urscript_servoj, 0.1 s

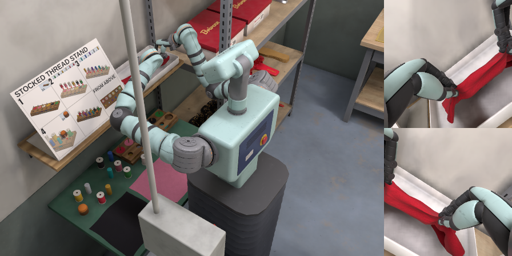R joints 51 13 11 104 66 -127 62, 564 -196 493, 23 29 -93, 97 0 24, 0, tips 13 33 105, 18 42 105, 2 40 105. L joints 86 22 -55 86 69 -101 109, 557 -71 494, 24 -21 -95, -97 -2 -25, 0, tips 14 -33 105, 18 -42 105, 4 -38 105. Torso joints 401. Base. Camera -525 885 1544, 45 -55 -71, -79 -62 -2
servoj([0.8987, 0.2318, 0.2000, 1.8188, 1.1469, -2.2173, 1.0790]) # right
rq_move(255) # right
set_thumb([0.013, 0.033, 0.105]) # right
set_index([0.018, 0.042, 0.105]) # right
set_middle([0.002, 0.040, 0.105]) # right
servoj([1.4976, 0.3896, -0.9561, 1.5042, 1.2043, -1.7587, 1.8981]) # left
rq_move(255) # left
set_thumb([0.014, -0.033, 0.105]) # left
set_index([0.018, -0.042, 0.105]) # left
set_middle([0.004, -0.038, 0.105]) # left
set_torso([0.401])
set_base([0.000, 0.000, 0.0000])

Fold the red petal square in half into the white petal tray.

servoj([0.8865, 0.2242, 0.2052, 1.8463, 1.2020, -2.3004, 1.1288]) # right
set_thumb([0.016, 0.059, 0.092]) # right
set_index([0.016, 0.024, 0.097]) # right
set_middle([0.004, 0.033, 0.101]) # right
servoj([1.4882, 0.3920, -0.9538, 1.5313, 1.2478, -1.7908, 1.9216]) # left
rq_move(254) # left
set_thumb([0.016, -0.061, 0.092]) # left
set_index([0.016, -0.025, 0.097]) # left
set_middle([0.004, -0.029, 0.100]) # left
set_base([0.000, 0.000, -0.0001])
